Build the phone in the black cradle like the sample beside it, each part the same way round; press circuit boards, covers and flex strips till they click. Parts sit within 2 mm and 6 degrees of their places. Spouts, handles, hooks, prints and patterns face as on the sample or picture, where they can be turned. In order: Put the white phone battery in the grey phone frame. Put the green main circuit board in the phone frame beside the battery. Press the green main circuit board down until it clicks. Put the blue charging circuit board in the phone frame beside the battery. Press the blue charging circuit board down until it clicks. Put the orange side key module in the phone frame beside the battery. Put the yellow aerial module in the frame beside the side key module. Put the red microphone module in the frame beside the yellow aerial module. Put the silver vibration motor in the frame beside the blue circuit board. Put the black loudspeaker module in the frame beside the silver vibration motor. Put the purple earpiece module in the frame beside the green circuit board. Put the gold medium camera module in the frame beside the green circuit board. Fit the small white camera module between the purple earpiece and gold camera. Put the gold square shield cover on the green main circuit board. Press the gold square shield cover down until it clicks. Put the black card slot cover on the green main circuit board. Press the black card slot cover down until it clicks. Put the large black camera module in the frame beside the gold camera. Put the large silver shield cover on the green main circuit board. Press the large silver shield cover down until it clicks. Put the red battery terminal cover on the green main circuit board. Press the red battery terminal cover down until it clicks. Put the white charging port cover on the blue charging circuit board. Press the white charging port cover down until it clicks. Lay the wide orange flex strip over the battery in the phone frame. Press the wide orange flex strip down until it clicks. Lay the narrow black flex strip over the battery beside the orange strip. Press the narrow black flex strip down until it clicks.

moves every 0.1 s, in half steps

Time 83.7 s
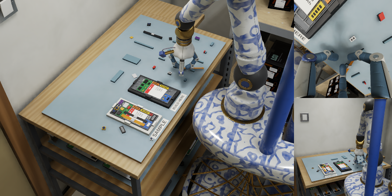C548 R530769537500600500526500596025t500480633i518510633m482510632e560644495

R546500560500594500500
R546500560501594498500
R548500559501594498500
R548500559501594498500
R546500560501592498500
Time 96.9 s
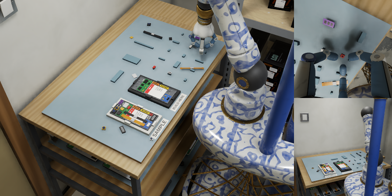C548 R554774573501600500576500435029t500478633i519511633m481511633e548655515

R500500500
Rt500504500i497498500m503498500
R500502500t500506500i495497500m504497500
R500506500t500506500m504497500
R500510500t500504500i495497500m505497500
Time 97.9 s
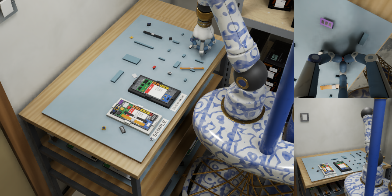C548 R554777573501600500576500435007t500488633i510506633m490506633e547656516

Rt500500499
hold
hold
R500500500
hold
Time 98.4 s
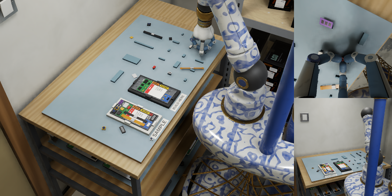C548 R554777573501600500576500435007t500488632i510506633m490506632e547656516

hold
hold
R500492500i499499499m502499499
R500482500
R498472496500496500500t500502500
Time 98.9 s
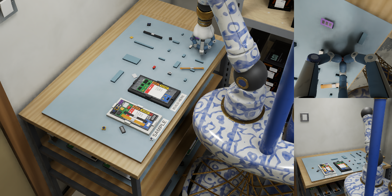C548 R554775573501600500576500435007t500488632i509505632m490506632e547655515

R492468488500490500500t500502499i498499499
R480472468500474500500
R466480444500456500500
R453490424500440500500
R445496412498428499500
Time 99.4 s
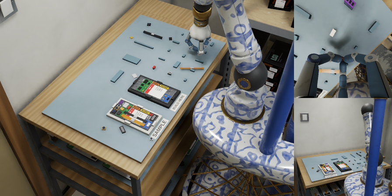C548 R547770562500600501592500460007t500488632i509506633m490506633e552649505

R440500405498424499500
R439500404498424499500
R440500405500424500500
R439500404499422502500
R440500403497422500500
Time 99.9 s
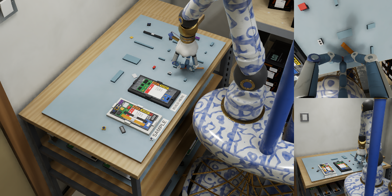C548 R532770538501600502596499528007t500488632i509506633m490506633e558644493

R441498404497422500500
R443498408497426500500
R445500412497430500500
R456504431499444502500
R469506452499462502500
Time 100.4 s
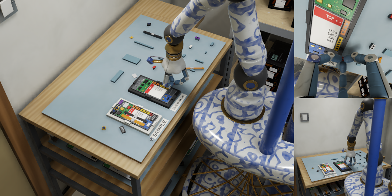C548 R517770515501600502560498580007t500488632i509506633m490506633e559643486

R483506473497480500500
R492506491497492500500
hold
hold
hold
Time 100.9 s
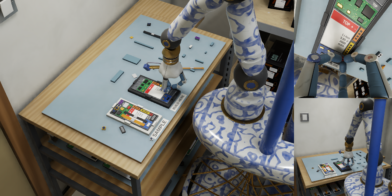C548 R515771512500600501552499585007t500488632i509506633m490506633e557643486

R500502500
R500504500
R500506500
R502506501
R502506501502500501500
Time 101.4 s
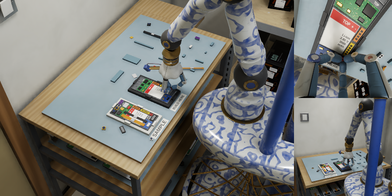C548 R515772512500600501553499585007t500488632i509506633m490506633e556644486

R500506500
hold
hold
hold
Rt500501499i499499499m501499499
Rt500500501i499500500m500499500
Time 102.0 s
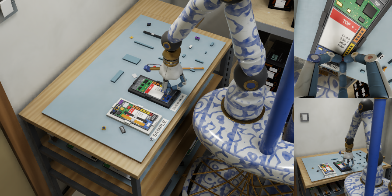C548 R515773512500600501552499585007t500488632i509506633m490506633e555644486

Rt500499500i501501500m499501500
Rt500498500i502501500m498501500
Rt500496500i504502500m497502500
Rt500492500i508504500m493504500
Rt500490500i510505500m491505500
